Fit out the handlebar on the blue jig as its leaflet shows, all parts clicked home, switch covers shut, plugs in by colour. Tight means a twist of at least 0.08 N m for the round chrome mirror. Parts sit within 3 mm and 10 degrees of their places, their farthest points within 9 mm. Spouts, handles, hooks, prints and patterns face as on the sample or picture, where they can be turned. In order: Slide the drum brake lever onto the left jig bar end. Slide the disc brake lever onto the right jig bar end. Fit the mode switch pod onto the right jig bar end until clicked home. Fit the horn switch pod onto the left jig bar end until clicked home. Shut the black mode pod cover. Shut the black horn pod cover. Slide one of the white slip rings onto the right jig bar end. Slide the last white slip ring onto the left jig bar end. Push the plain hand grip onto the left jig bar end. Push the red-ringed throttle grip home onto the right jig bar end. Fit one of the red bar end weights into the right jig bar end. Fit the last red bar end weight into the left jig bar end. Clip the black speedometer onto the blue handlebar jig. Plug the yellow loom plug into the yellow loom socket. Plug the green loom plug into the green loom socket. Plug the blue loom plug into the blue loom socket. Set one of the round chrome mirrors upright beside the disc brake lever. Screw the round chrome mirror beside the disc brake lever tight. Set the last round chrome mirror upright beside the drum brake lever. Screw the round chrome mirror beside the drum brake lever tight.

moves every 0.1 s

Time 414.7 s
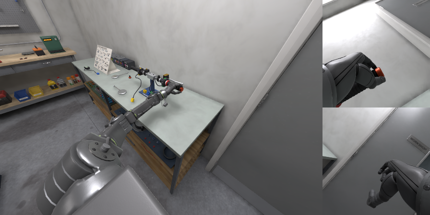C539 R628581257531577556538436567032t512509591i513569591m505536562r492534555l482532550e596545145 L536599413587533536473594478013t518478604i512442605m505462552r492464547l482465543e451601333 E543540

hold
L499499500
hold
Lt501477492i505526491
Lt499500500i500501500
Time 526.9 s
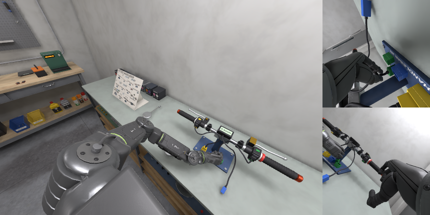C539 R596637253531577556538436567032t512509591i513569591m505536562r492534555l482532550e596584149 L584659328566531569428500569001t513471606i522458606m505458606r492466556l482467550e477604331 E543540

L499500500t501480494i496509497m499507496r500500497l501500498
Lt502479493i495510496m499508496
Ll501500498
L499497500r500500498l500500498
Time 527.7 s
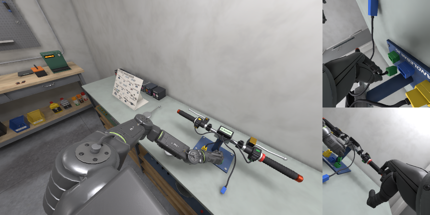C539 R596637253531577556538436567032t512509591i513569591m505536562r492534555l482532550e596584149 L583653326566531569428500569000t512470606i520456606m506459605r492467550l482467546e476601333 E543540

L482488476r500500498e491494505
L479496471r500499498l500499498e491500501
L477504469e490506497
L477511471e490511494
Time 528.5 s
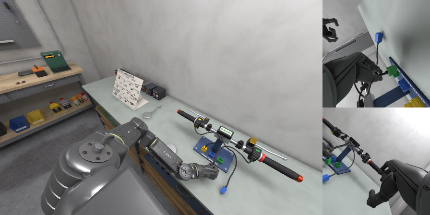C539 R596637253531577556538436567032t512509591i513569591m505536562r492534555l482532550e596584149 L571659311566531569428500569000t512470606i520456606m506459605r492465547l482465543e470605331 E543540

L497513498
hold
Lr500499500
hold
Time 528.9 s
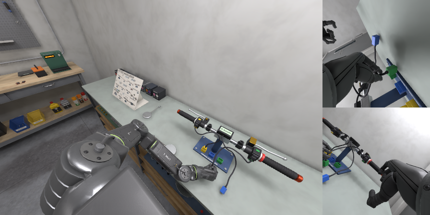C539 R596637253531577556538436567032t512509591i513569591m505536562r492534555l482532550e596584149 L570661311566531569428500569000t512470606i520456606m506459605r491464547l482465543e470607330 E543540

hold
L498498499496500503500
L498496498492500507500
L497494497488500511500
L497493497486500513500
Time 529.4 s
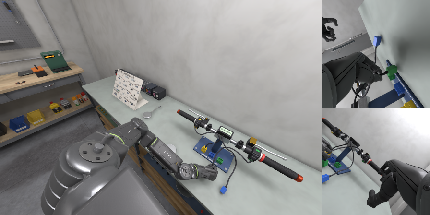C539 R596637253531577556538436567032t512509591i513569591m505536562r492534555l482532550e596584149 L570661310563540566428500569000t512470606i520456606m506459605r491464547l482465543e470604332 E543540

L496494497485500514500
L496495497485500514500
L496498497485500514500e513474514
L497499497485500513500
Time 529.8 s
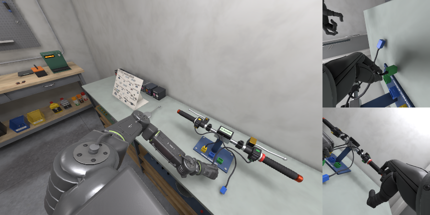C539 R596637253531577556538436567032t512509591i513569591m505536562r492534555l482532550e596584149 L569660309555560558428500569000t512470606i520456606m506459605r491464547l482465543e473597336 E543540

L497500497487500512500
L498500498489500510500t502481493
L498500499t502489496i500504498m499499498r500500501l500500501
Lt501506499i501487501m500485500r500501503l500501503
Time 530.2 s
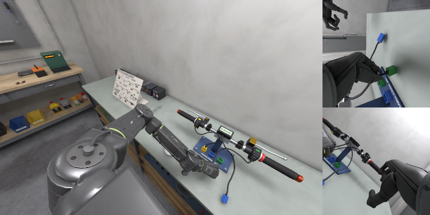C539 R596637253531577556538436567032t512509591i513569591m505536562r492534555l482532550e596584149 L568661308547574549428500569000t512470606i520456606m506458605r491464547l482465543e477590339 E543540

Lt501517499i500480500m500480500r500503506l501503505
Lt501521499i500479499m500477500r500502506l501502505
Lt500515500i499487499m499486500
Lt500506500i499494499r500500503l500500502
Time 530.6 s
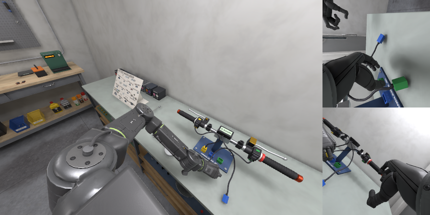C539 R596637253531577556538436567032t512509591i513569591m505536562r492534555l482532550e596584149 L568661308546574548428500569040t513487604i521435606m505434605r492466554l482467549e477590339 E543540

Lm500499500
Ll500500501
hold
hold
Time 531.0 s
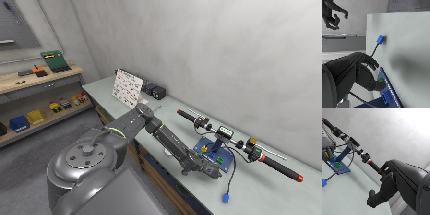C539 R596637253531577556538436567032t512509591i513569591m505536562r492534555l482532550e596584149 L568661308546574548428500569043t513488605i520433605m505433605r492466555l482467550e477590339 E543540

hold
hold
hold
hold
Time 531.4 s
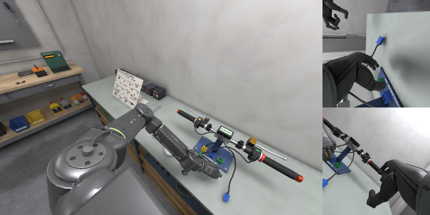C539 R596637253531577556538436567032t512509591i513569591m505536562r492534555l482532550e596584149 L568661308546574548428500569043t513488605i520433605m505433605r492466555l482467550e477590339 E543540

hold
hold
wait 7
L498499501 B500498500
L497499502 B500497500
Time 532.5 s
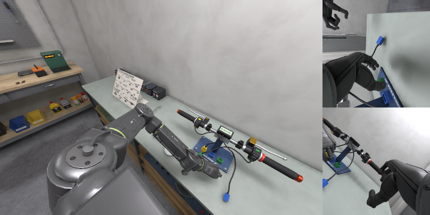C539 R596637253531577556538436567032t512509591i513569591m505536562r492534555l482532550e596584149 L568661308546574548428500569043t513488605i520433605m505433605r492466555l482467550e477590339 E543540

L496499502 B500497500
L496499502 B500496500
L494500504 B500495500
L494500505 B500494500
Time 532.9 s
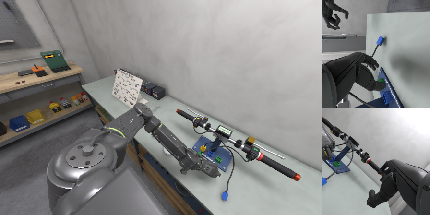C539 R596637253531577556538436567032t512509591i513569591m505536562r492534555l482532550e596584150 L567661309546574548428500569043t513488605i520433605m505433605r492466555l482467550e476590340 E543540

L493500505 B500494500
L493499505 B500493500
L492499506 B500492500
L491499507 B500491501
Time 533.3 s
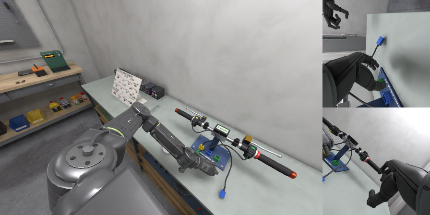C539 R596637253531577556538436567032t512509591i513569591m505536562r492534555l482532550e595584150 L564661311546574548428500569043t513488605i520433605m505433605r492466555l482467550e473589340 E543540

L490500508 B500490501
L490500508 B500490500
L489500509 B500489500
L489499509 B500489500
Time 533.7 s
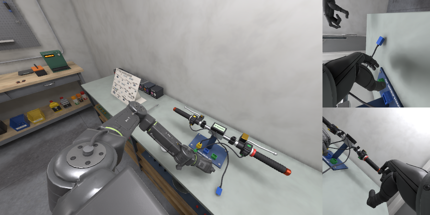C539 R596637253531577556538436567032t512509591i513569591m505536562r492534555l482532550e595584150 L561661314546574548428500569043t513488605i520433605m505433605r492466555l482467550e469588341 E543540

L488499510 B501488500
L487499510 B501488500
L487500511 B500487500
L486500512 B500486500
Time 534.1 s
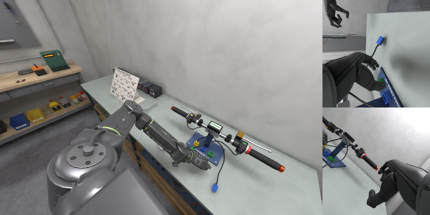C540 R596637253531577556538436567032t512509591i513569591m505536562r492534555l482532550e595584150 L557661318546574548428500569043t513488605i520433605m505433605r492466555l482467550e464587342 E543540

L486499512 B500485501
L485499512 B500485501
L485500513 B500485500
L485500513 B500485500
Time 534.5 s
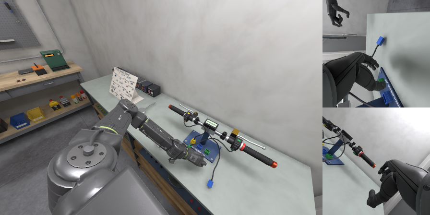C539 R596637253531577556538436567032t512509591i513569591m505536562r492534555l482532550e595584150 L553661323546574548428500569043t513488605i520433605m505433605r492466555l482467550e459586342 E543540

L484500514 B500484500
L484499514 B500483501
L483499514 B500483501
L484499513 B500483500
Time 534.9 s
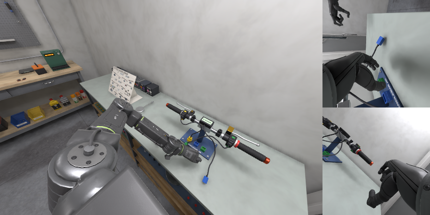C539 R596637253531577556538436567032t512509591i513569591m505536562r492534555l482532550e595584150 L548661328546574548428500569043t513488605i520433605m505433605r492466555l482467550e453584342 E543540

L483500514 B501483500
L483500515 B501483500
L483500515 B500483501
L483499515 B500482500
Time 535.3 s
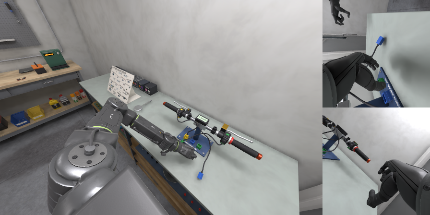C540 R596637253531577556538436567032t512509591i513569591m505536562r492534555l482532550e595584150 L542661332546574548428500569043t513488605i520433605m505433605r492466555l482467550e448583341 E543540

L482499514 B500482500
L483499514 B500482500
L483500515 B500482501
L483500516 B500482501
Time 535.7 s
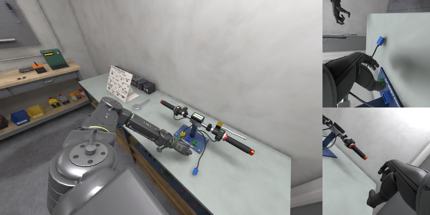C539 R596637253531577556538436567032t512509591i513569591m505536562r492534555l482532550e595584150 L537661338546574548428500569043t513488605i520433605m505433605r492466555l482467550e442581341 E543540

L482500516 B500483500
L482500515 B500483500
L483499515 B501483500
L483499514 B501482501
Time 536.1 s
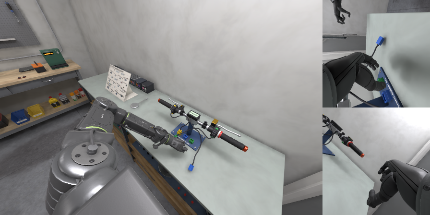C539 R596637253531577556538436567032t512509591i513569591m505536562r492534555l482532550e595584150 L532661343546574548428500569043t513488605i520433605m505433605r492466555l482467550e438580339 E543540

L484499514 B500483501
L484500514 B500483500
L483499513 B500484500
L483500514 B500484500
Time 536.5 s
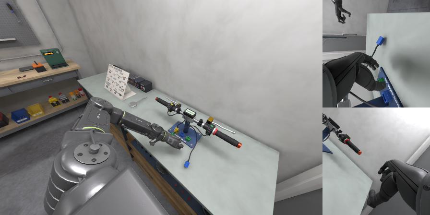C539 R596637253531577556538436567032t512509591i513569591m505536562r492534555l482532550e595584150 L526661348546574548428500569043t513488605i520433605m505433605r492466555l482467550e433579338 E543540

L484500514 B500484500
L485500513 B500484500
L486499512 B500485501
L486499512 B500486501
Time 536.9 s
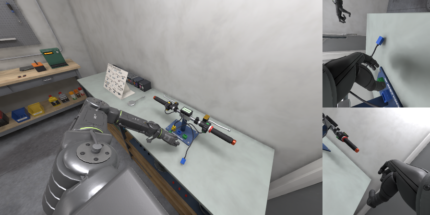C539 R596637253531577556538436567032t512509591i513569591m505536562r492534555l482532550e595584150 L521661353546574548428500569043t513488605i520433605m505433605r492466555l482467550e430579336 E543540

L486499512 B501486500
L486500511 B501487500
L487500511 B500487500
L488500510 B500488500
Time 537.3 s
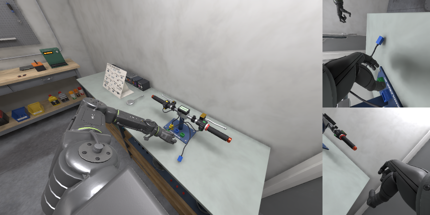C540 R596637253531577556538436567032t512509591i513569591m505536562r492534555l482532550e595584150 L517661357546574548428500569043t513488605i520433605m505433605r492466555l482467550e428578335 E543540

L488499509 B500488500
L489499509 B500489501
L490500509 B500490501
L490499508 B500491500
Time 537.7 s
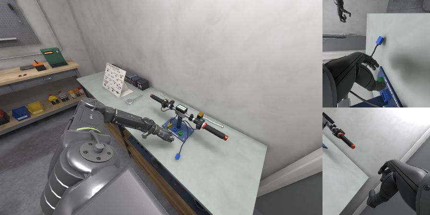C539 R596637253531577556538436567032t512509591i513569591m505536562r492534555l482532550e596584150 L514661360546574548428500569043t513488605i520433605m505433605r492466555l482467550e427578335 E543540

L491499508 B500491500
L491499507500501500500 B500491500
L492499506 B500492500
L493500505 B500493500
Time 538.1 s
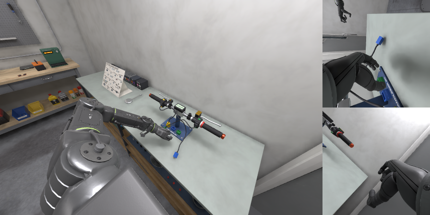C539 R596637253531577556538436567032t512509591i513569591m505536562r492534555l482532550e596584150 L511661363547574548428500570043t513488605i520433605m505433605r492466555l482467550e426577334 E543540

L494500504 B500494500
L494500504 B500495500
L495499503 B500496500
L496499503 B500497500
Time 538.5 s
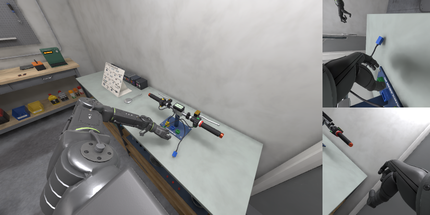C539 R596637253531577556538436567032t512509591i513569591m505536562r492534555l482532550e596584149 L510661364547574548428500570043t513488605i520433605m505433605r492466555l482467550e426577334 E543540

L497499502 B500498500
B500498500
L498500500
hold
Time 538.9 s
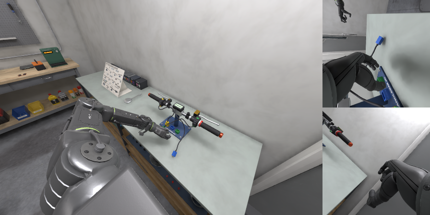C539 R596637253531577556538436567032t512509591i513569591m505536562r492534555l482532550e596584149 L509661365547574548428500570043t513488605i520433605m505433605r492466555l482467550e426577334 E543540

hold
hold
L497499507503504503500t500495500i500505500m500505500
L494498515505508506500
L491498524508512509500t500495500i500505500m500505500
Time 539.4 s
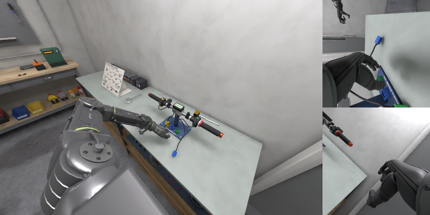C539 R596637253532577556538436567032t512509591i513569591m505536562r492534555l482532550e596584149 L508661367547574548431497572036t513485605i520436605m505437605r492466555l482467550e427577334 E543540

L489497528509513511500t500498500i500501500m500501500
L487497531510514513500t500493499i500503500m500503500r500500499l500500499
L487497531511514513500t500499500i500501500m500501500r500500501l501500500
L489498526509513511500t500494498i500504499m500504499r500500499
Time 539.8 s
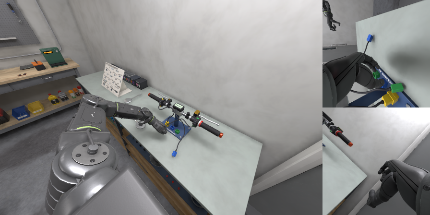C539 R596637253531577556538436567032t512509591i513569591m505536562r492534555l482532550e596584149 L505660377545575549445480581028t513480604i520439605m505440605r492466555l482467549e431575337 E543540

L491498521507510509500t500501500i500501500m500501500r500500501l500500501
hold
L497499506503502503500
hold
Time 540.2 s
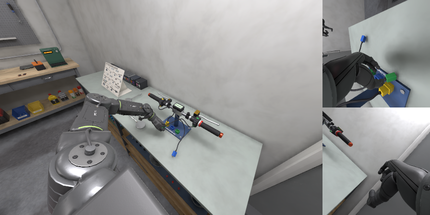C539 R596637253531577556538436567032t512509591i513569591m505536562r492534555l482532550e596584149 L503660383543575550454471584027t513481604i520440605m505441605r492466556l482467550e434575338 E543540

hold
L499499499500500500500
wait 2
L500499498
hold
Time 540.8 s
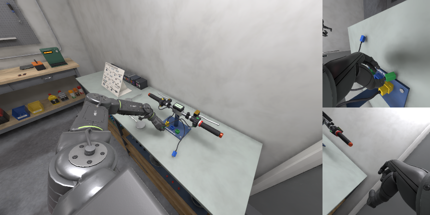C539 R596637253531577556538436567032t512509591i513569591m505536562r492534555l482532550e596584149 L502660383543575550454470584028t513481604i520440605m505441605r492466556l482467550e434575338 E543540

hold
L503506504500501500500
L507512508
L509515511499501500500
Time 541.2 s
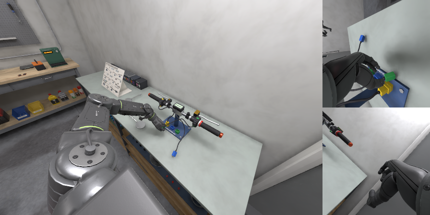C539 R596637253532577556538436567032t512509591i513569591m505536562r492534555l482532550e596584149 L503661384543575550455470584028t513481604i520440605m505441605r492466556l482467550e436576339 E543540

L509514510499501500500
L507512508
L506510506
L504506504
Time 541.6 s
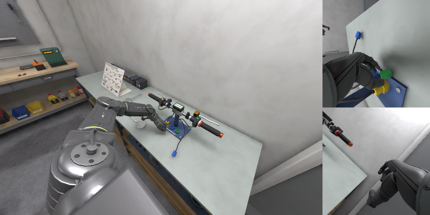C540 R596637253531577556538436567032t512509591i513569591m505536562r492534555l482532550e596584149 L506666387544576548456472585028t513481604i520440605m505441605r492466556l482467550e442581340 E543540

hold
hold
Lt500498500i500503500m500503500
Lt500495500i500505500m500505500
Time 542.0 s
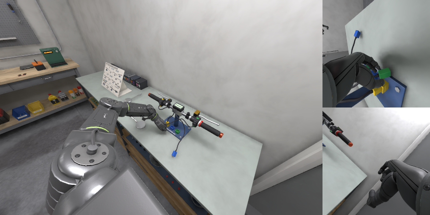C539 R596637253531577556538436567032t512509591i513569591m505536562r492534555l482532550e596584149 L507667388544576548456471585025t513480604i520442605m505442605r492466556l482467550e443582340 E543540

Li500505500m500505500
Lt500496500i500505500m500505500
Lt500496500i500505500m500505500
Li500505500m500505500
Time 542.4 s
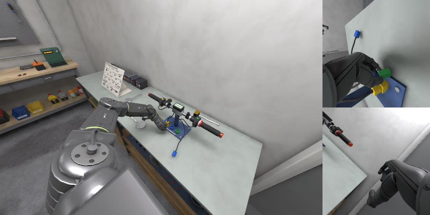C539 R596637253531577556538436567032t512509591i513569591m505536562r492534555l482532550e596584149 L507667388544576548456471585014t513475604i520448606m505449605r492466556l482467550e443582340 E543540

Lt500496500i500505500m500505500
Lt500501500i500500499m500505500
Lm500505500
Lm500505500
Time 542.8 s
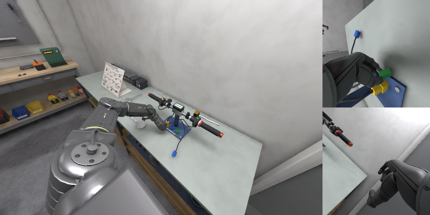C539 R596637253531577556538436567032t512509591i513569591m505536562r492534555l482532550e596584149 L507667388544576548456471585012t513476605i520449605m505454606r492466556l482467550e443582340 E543540

Lm500506500
Li500498501m500506500
Lt500498500m500505499
Lt501486496i499504499m499506496r500500499l501500499
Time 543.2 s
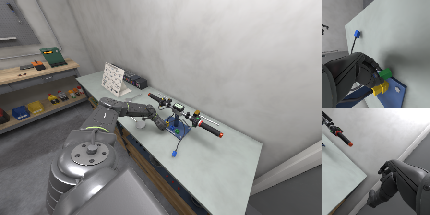C539 R596637253531577556538436567032t512509591i513569591m505536562r492534555l482532550e596584149 L507667388544576548456471585012t513477605i520447606m506458606r492466556l482467550e443582340 E543540

Lt502475491i498511496m498511493r500500497l501500498
Lt503469486i498515494m498514490
Ll501500498
L500500499t502478491i498511496m498512493r500500498l501500498
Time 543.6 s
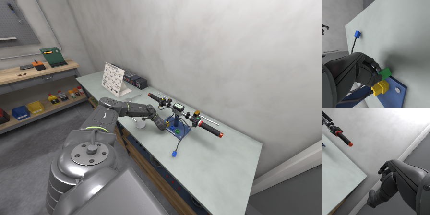C539 R596637253531577556538436567032t512509591i513569591m505536562r492534555l482532550e596584150 L507667388544576548456471585000t514467602i520450604m505458606r492466553l483467548e443582340 E543540

Lt501484494i498510497m499511493r500500498
Lt500491498i499506499m499509495r500500498l500500498
Lt500497500i500503500m500507497r500499498
Lt500498500m501506497r500499499l500499499
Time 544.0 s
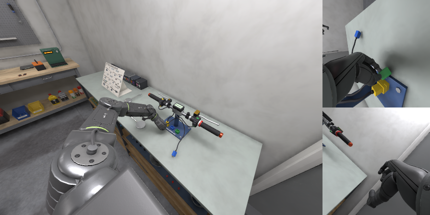C539 R596637253531577556538436567032t512509591i513569591m505536562r492534555l482532550e596584150 L507667388544576548456471585000t513467603i520451605m505458606r492466551l482467546e443582340 E543540

hold
L499497500t501496499i499503499m499506497r500500501l500499501
L499488497
L499480494
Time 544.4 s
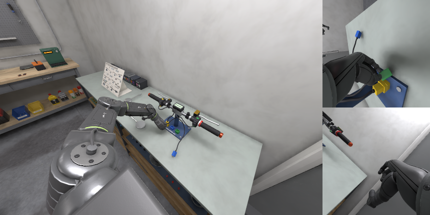C540 R596637253531577556538436567032t512509591i513569591m505536562r492534555l482532550e596584149 L507665387544576548456471585000t513467603i519453605m505460605r492466551l482466546e442581340 E543540

L500475491r500500501
L500478491m500504498
L500485494t500496499i500501500m500505498
Lt499500501i501502501m501501500r500500503l500501503
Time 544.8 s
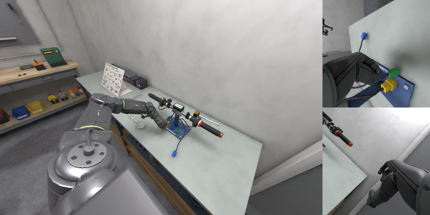C539 R596637253531577556538436567032t512509591i513569591m505536562r492534555l482532550e596584149 L507658385544576549456471585000t514465603i519454604m505462605r492466552l482466547e438576340 E543540

Lm501496500
Lt499498501i501503501l500501503
Lt499504500i500496500m500491499
Lt499510500i500490500m501487500
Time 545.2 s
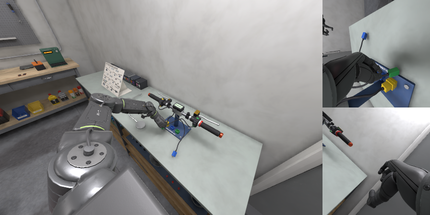C540 R596637253531577556538436567032t512509591i513569591m505536562r492534555l482532550e596584149 L507658385544576548456471585000t513467604i520454605m506455605r492466555l482467550e437576339 E543540

Lt499515500i500485500m500484500
Li500488500
hold
hold
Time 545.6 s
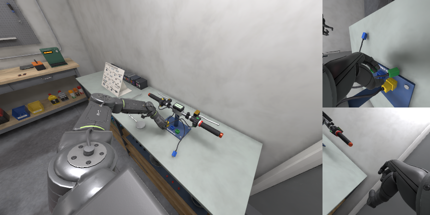C539 R596637253531577556538436567032t512509591i513569591m505536562r492534555l482532550e596584149 L507658385544576548456471585027t513480604i520440605m506441605r492466555l482467550e437576339 E543540

hold
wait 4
L500504501499496498500
L502509503498493495500
L503514504498490493500
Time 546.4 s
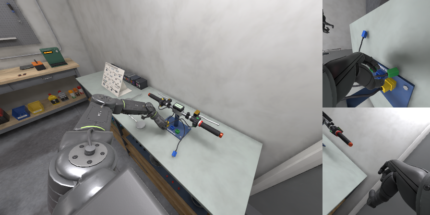C539 R596637253531577556538436567032t512509591i513569591m505536562r492534555l482532550e596584149 L507660386544575549451474583028t513481604i520440605m506441605r492466555l482467550e438577339 E543540

L502516505498489493500
L501515504498491494500
L500514504498493495500
L499512503
